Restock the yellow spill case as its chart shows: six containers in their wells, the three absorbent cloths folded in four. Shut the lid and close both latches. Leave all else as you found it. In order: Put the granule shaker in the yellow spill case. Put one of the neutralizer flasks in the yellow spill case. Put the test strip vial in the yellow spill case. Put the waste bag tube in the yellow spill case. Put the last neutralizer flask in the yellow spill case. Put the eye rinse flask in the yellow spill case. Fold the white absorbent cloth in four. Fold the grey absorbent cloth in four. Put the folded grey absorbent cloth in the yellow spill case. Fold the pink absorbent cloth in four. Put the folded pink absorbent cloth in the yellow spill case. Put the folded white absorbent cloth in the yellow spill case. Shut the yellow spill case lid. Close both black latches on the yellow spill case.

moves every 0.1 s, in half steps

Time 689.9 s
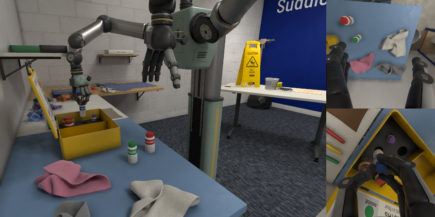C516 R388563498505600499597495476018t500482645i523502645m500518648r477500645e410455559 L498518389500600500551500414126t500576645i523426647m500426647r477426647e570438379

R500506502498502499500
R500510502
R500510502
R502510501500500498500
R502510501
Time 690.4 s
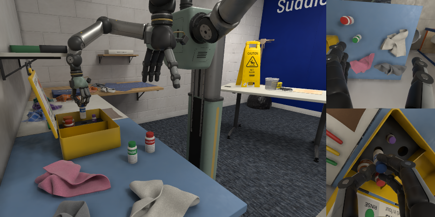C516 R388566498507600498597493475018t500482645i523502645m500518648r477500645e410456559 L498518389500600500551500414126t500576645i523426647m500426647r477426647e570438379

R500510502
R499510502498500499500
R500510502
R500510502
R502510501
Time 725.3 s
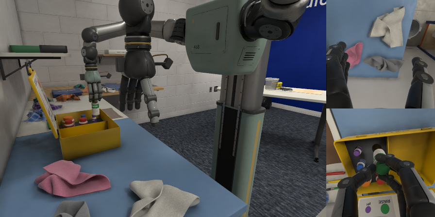C516 R410558489504600496551494414023t500483644i523499644m500524647r477500645e451460545 L484534361500600500551500414126t500576645i523426647m500426647r477426647e548432334

R493536514 L486506509e475500514
R498524509 L491502506
R501510504m500485496r500499499 L499500502
L502500501500500500500
hold
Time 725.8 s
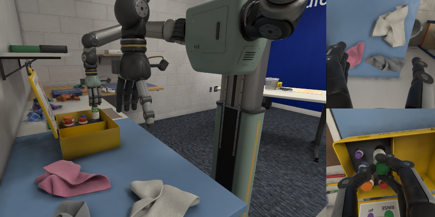C516 R409563491503600496551495414023t500483644i523499644m500523647r477499644e451462545 L482535363500600500551500414126t500576645i523426647m500426647r477426647e544431336

hold
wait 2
R503498497 L505498497
R505496495 L505500495
hold
hold
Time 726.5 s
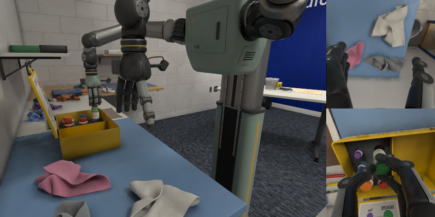C516 R409563490503600496551495414023t500483644i523499644m500523647r477499644e451462545 L482536362500600500551500414126t500576645i523426647m500426647r477426647e545432336

L504498499
hold
R504500501
R504504501498500500500
R504506501
R502508501498500500500
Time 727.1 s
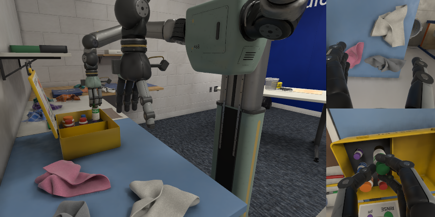C516 R409564490503600495551494414023t500483644i523499644m500523647r477499644e451463546 L482535362500600500551500414126t500576645i523426647m500426647r477426647e545432336

R502508501498500500500
R502508501496500501500
R504508501
R504510501498500499500
R504510501498500499500
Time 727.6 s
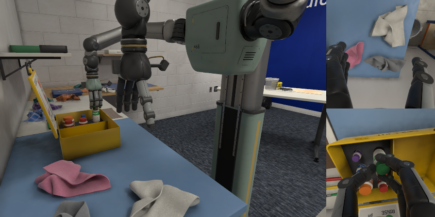C516 R409568491504600492551491414023t500483644i523499644m500523647r477499644e451464547 L482535362500600500551500414126t500576645i523426647m500426647r477426647e545432336

R502508501t500508498m500485495
R502508500
R502508500
R502508500
R504508499
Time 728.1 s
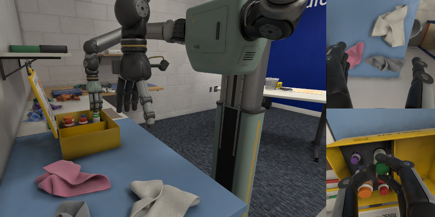C516 R409571491504600492551491414023t500482645i523499644m500523647r477499644e451466546 L482535362500600500551500414126t500576645i523426647m500426647r477426647e545432336

R504508499
R504508499
R502510500
R502510500
R502508500
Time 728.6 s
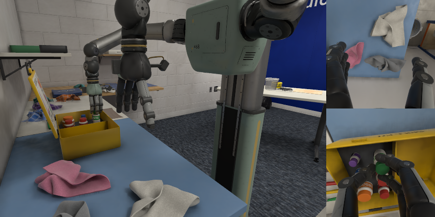C516 R409574491504600492551491414023t500482645i523499644m500523647r477499644e451467546 L482535362500600500551500414126t500576645i523426647m500426647r477426647e545432336

R504508501
R504508501
R502508500
R502508500
R502510500
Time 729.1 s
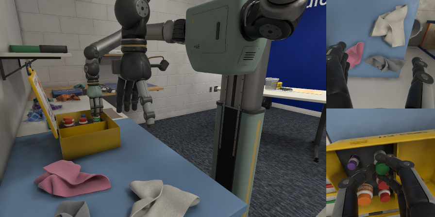C516 R409577491504600492551491414023t500482645i523499644m500523647r477499644e450468545 L482535362500600500551500414126t500576645i523426647m500426647r477426647e545432336

R502510500
R504508499t500510497i500499500m500485495r500501501
R504508499
R504508499
R502508500
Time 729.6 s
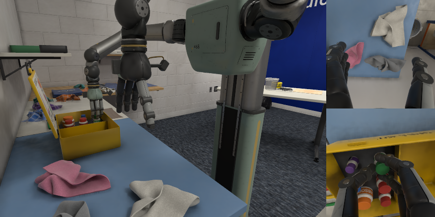C516 R409580491504600492551491414023t500482645i523498644m500523647r477500645e450470544 L482535362500600500551500414126t500576645i523426647m500426647r477426647e545432336

R502508500
R504508499
R504506499
R502496501
R502496501
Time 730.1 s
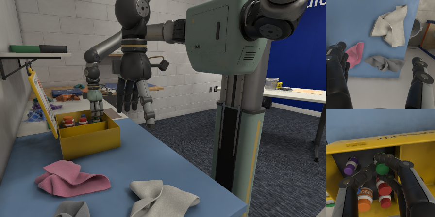C516 R409582491504600492551491414023t500483645i523498644m500523647r477500645e449470544 L482535362500600500551500414126t500576645i523426647m500426647r477426647e545432336

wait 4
Rt500506498m500489497r500499500
Rt500502499m500497499r500499500
Rt500499500m500501500r500501500
Ri500501500
Rt500499500i500502500r500502500
Rt500499500m500501500r500502500
Rt500496500i500504500m500503500r500505500
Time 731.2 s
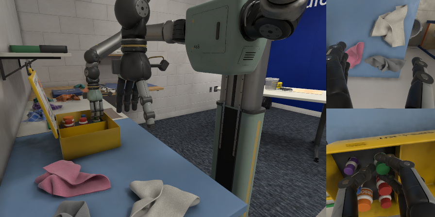C516 R409582491504600492551491414027t500481645i523500644m500525647r477501645e449470544 L482535362500600500551500414126t500576645i523426647m500426647r477426647e545432336

Rt500493499i500511501m500507499r500513501
Rt500491500i500518502m500508499r500521502
Rt500490500i500522502m500509500r500520502
Rt500494500i500518501m500505500r500515501
Rt500497500m500502500
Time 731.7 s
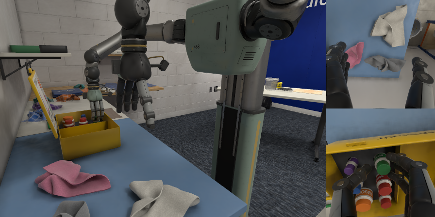C516 R409582491504600492551491414047t500471645i523522646m500535647r477523646e449470544 L482535362500600500551500414126t500576645i523426647m500426647r477426647e545432336

Rt500500499m500499500r500504500
Rt500501500m500498500
Rm500497500
Rm500497500
Rm500497500
R504494499t500497500i500504500m500500499r500503500 Lt500498500i500502500m500502500r500502500
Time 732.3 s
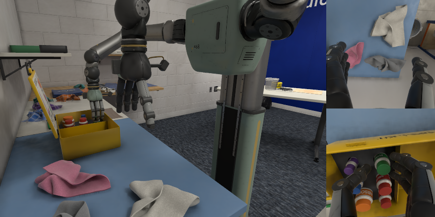C516 R409582491504600492551491414044t500471645i523527646m500532647r477527647e449470544 L482535362500600500551500414126t500576645i523426647m500426647r477426647e545432336

R504484499t500493500i500507501m500504500r500507500 L503502495500504500500t500494500i500506500m500506500r500506500
R502472500t500490500i500510500m500508500r500510500 L506506490500510500500t500491500i500509500m500509500r500509500
R502456500t500489500i500511500m500511500r500511500 L507512486502516500500t500490500i500510500m500510500r500510500e501518487
R504442499t500488500i500511500m500512500r500512500 L506516482502522501500t500490500i500510500m500510500r500510500e504530481
R509430494t500488500i500511500m500512500r500512500 L507520476502526501500t500492500i500510500m500510500r500510500
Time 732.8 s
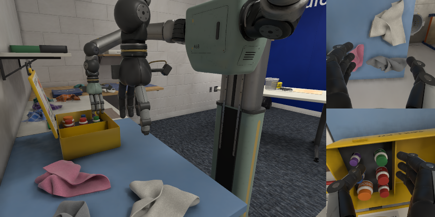C516 R409571491504600492551491414070t500458645i523542647m500545647r477542647e451467546 L482539359500600501538501408105t500563645i523440647m500440647r477440647e546435333

R517432484500498500500t500487500i500512500m500511500r500512500 L510522473500528500500t500494500i500510500m500510500r500510500
R530450468500488502500t500487500i500512500m500511500r500511500 L511522475500530500500t500494500i500511500m500511500r500511500e502520489
R542470453502480501500t500488500i500511500m500511500r500511500 L509522475502530500500t500493500i500511500m500511500r500511500e504532483
R550484443505478503500m500507500 L506522474502530500500t500492499i500511500m500511500r500511500e505530485
R554490440505478503500m500502500 L508524473502530500500t500492499i500510500m500510500r500510500e503528487
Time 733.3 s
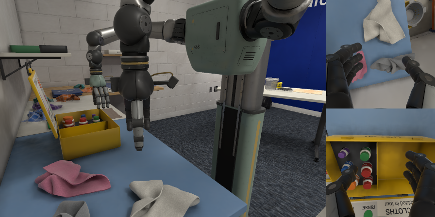C516 R419562480503600494563494422100t500442645i523557647m500560647r477557647e451463545 L484545352501600502511502401079t500553645i523457647m500457647r477457647e548441330

R556492440504478501500m500499500 L508522473502530500500t500491500i500505500m500505500r500505500e503528487
R556490440502478501500 L509522475500530502500t500491500i500504500m500504500r500504500
R556490440502478501500e480484449 L509522475500530502500t500490500
R554492442502478501500 L509520475502528500500t500498500i500503500m500503500r500503500e502522491
R554492442503478503500 L507522476502530500500t500487499i500509499m500509499r500509499e502530489
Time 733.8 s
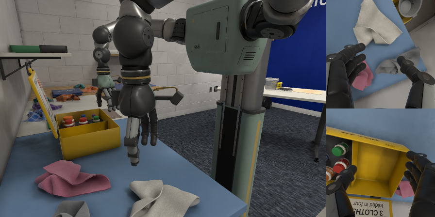C516 R433559463502600497578497437100t500441645i523557647m500559647r477558647e446459533 L486551345502600503483503402063t500543645i523463647m500463647r477463647e550447326

R554492440503478503500 L506524474502530500500t500498500i500500499m500500499r500500499e500524492
R554492440502478501500 L506522474500530500500t500496500i500500499m500500499r500500499e503516493
R556494442502478501500 L509522475500530500500t500501500i500496500m500496500r500496500e501520494
R555498444502474501500 L507522478502530500500e501524494
R554500442500472500500 L506520480502530501500e499520496
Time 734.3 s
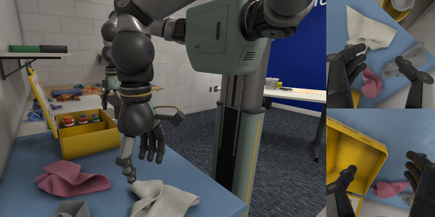C516 R447559447500600500590500456100t500441645i523557647m500559647r477558647e442456516 L487558338503600504455505411059t500539645i523463646m500463646r477463646e551453324

R554504442500470500500 L506520482502530501500
R554504442500468500500 L507522484500528500500
R555506444500468500500 L506530482500528500500e493524497
R555506444500470500500 L504538483502528500500e493536496
R554506442498470500500 L504552483502524500500e487540499
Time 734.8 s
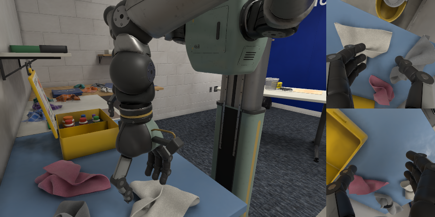C516 R461560431499600500599501484100t500441645i523557647m500559647r477558647e441456496 L488567333504600505433506426059t500539645i523462646m500462646r477462646e550458323

R554506442498470500500 L503562487500524500500e482548502
R555506446500470498500 L502566491500524500500e484554502
R553506446500470498500 L501566494500522500500
R546506452500472500500 L501560498500520500500
R540504460500476500500 L501548498500518500500
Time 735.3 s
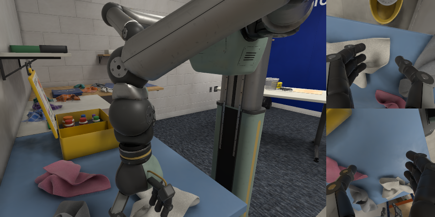C516 R475562416500600500599500511100t500441645i523557647m500559647r477558647e445458476 L488585330506600504419507441059t500539645i523462646m500462646r477462646e546470324

R532502470498484500500 L502536500500514500500
R522502480498490500500 L500524500500510500500
R511500493500494500500 L500510502
L500500502
hold
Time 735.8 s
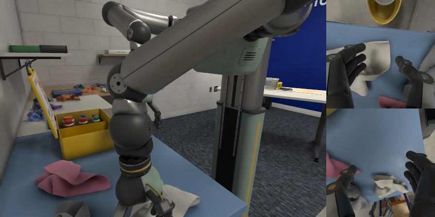C516 R479563412500600500598500518100t500441645i523557647m500559647r477558647e447458470 L488589329506600504416507446059t500539645i523462646m500462646r477462646e544473325

hold
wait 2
R499500504 L501498504
L499496504
R499500504
hold
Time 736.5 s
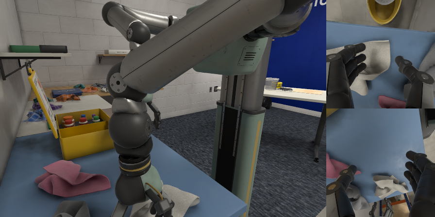C516 R478563412500600500598500518100t500441645i523557647m500559647r477558647e447458470 L488589330506600504416507446059t500539645i523462646m500462646r477462646e544473325

hold
hold
L500504502500498500500t500496500i500503501m500503501r500503501
L498510500500494500500i500501500m500501500r500501500
L498518499500492500500t500486497i500507499m500507499r500507499
L497522497498490500500t500498500i500502500m500502500r500502500
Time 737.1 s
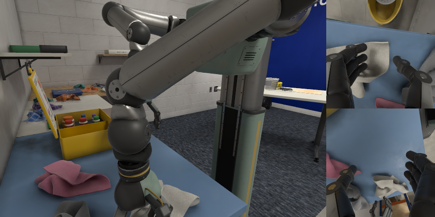C516 R478563412500600500598500518100t500441645i523557647m500559647r477558647e447458470 L487592329506600504419507442048t500532644i523466646m500466646r477466646e543475326

L495524497498488500500t500493499i500504500m500504500r500504500
L495524497500488500500t500504501i500500501m500500501r500500501
L497518497500490500500
L498512499500492500500
Lt500502500
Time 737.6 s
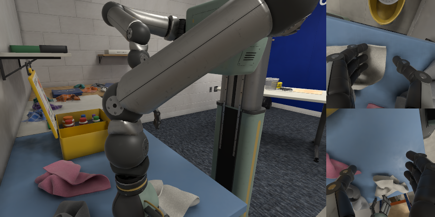C516 R478563412500600500598500518100t500441645i523557647m500559647r477558647e447458470 L486598328506600505424508435050t500534645i523467647m500467647r477467647e541480327

L500500502
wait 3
L500500502
L501502504
L501504504
hold
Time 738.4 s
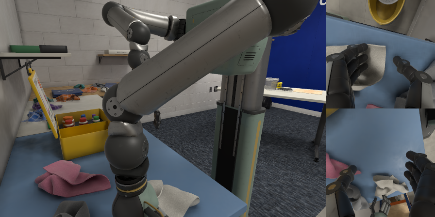C516 R478563412500600500598500518100t500441645i523557647m500559647r477558647e447458470 L486598328505600505424507435050t500534645i523467647m500467647r477467647e541480327

L503502503500500500500
hold
Lt500501501
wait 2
Lt500497501i500504500m500504500r500504500
Lt500495500i500506500m500506500r500506500
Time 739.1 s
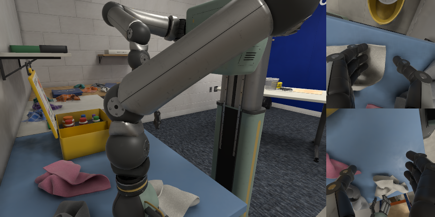C516 R478563412500600500598500518100t500441645i523557647m500559647r477558647e447458470 L486598328505600504424506435049t500534645i523467647m500468647r477468647e541480327

Lt500495500
Lt500494500i500506500m500506500r500506500
Li500506500m500506500r500506500
Lt500495500i500506500m500506500r500506500
Lt500494500i500506500m500506500r500506500
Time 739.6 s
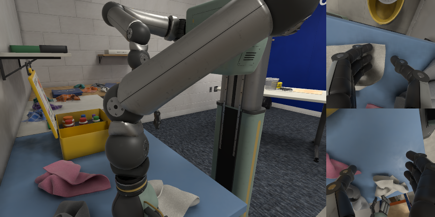C516 R478563412500600500598500518100t500441645i523557647m500559647r477558647e447458470 L485598328505600504424506435035t500529645i523477647m500477647r477477647e541480327

Li500506500m500506500r500506500
Lt500494500i500506500m500506500r500506500
Lt500495500i500506500m500506500r500506500
Lt500495500i500506500m500506500r500506500
Lt500495500i500506500m500506500r500506500
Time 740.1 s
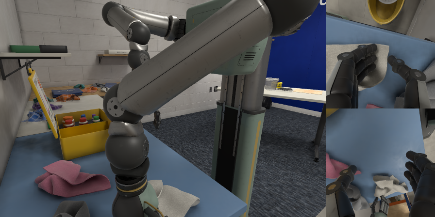C516 R478563412500600500598500518100t500441645i523557647m500559647r477558647e447458470 L486598328505600504424507435020t500523645i523485647m500485647r477485647e541480327

Lt500495500i500506500m500506500r500506500
Lt500495500i500506500m500506500r500506500
Lt500495499i500506499m500507499r500506499
Lt500495500i500506499m500507499r500506499
L502504501t500495500i500506500m500506500r500506500
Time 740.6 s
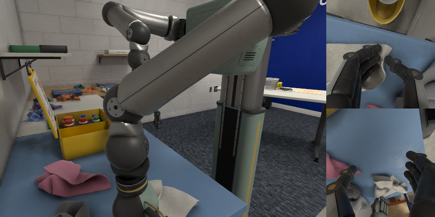C516 R478563412500600500598500518100t500441645i523557647m500559647r477558647e447458470 L486598328505600505424507435005t500516645i523494647m500494647r477493647e541480327

Lt500495500i500505500m500505500r500505500
Lt500495500i500505500m500505500r500505500
L502502501t500494500
Lt500495498i500502499m500504498r500503499
Lt500486494i500507497m500510496r500507497
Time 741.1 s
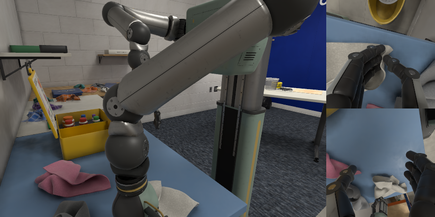C516 R478563412500600500598500518100t500441645i523557647m500559647r477558647e447458470 L486598328505600505424507435000t500514646i523500647m500496648r477499647e541480327

Lt500479489i500510495m500514493r500511495
Lt500477488i500510495m500516493r500511495
Lr500507496
Lt500479489m500516493r500503498
hold
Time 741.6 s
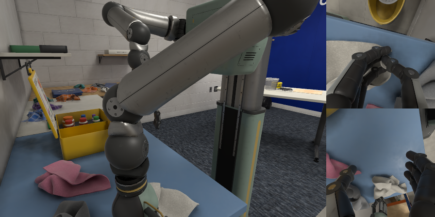C516 R478563412500600500598500518100t500441645i523557647m500559647r477558647e447458470 L486598328505600505424507435000t500511645i523511641m500495648r477509642e541480327

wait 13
L503504503
hold
L503502503
hold
hold
R501498504496500499500t500504500i500497500m500498500r500497500 L503494503
R499498504494498499500t500507500i500494500m500494500r500494500 L503482505
R497498505491498498500t500510500i500491500m500491500r500491500 L504468507
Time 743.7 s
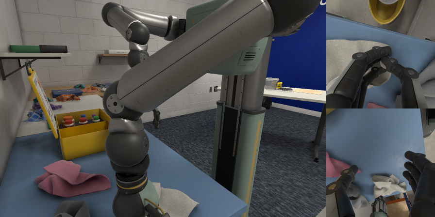C516 R478563412500600497598500519092t500445645i523553647m500555647r477554647e446459472 L486596328505600505424507435000t500510645i523511641m500494648r477509642e542479327

R497498505489498496500t500509500i500489500m500489500r500489500 L502454508
R497498505487498497500t500507500i500495500m500490500r500490500e487504534 L505444511
R495498505487496497500t500505500i500495500m500496500r500496500 L506440515
R495500505485496495500t500502500i500500499m500501500r500501500 L507440521498502500500
R497500505485496495500t500498500i500497500m500498500r500498500 L506440525498504500500
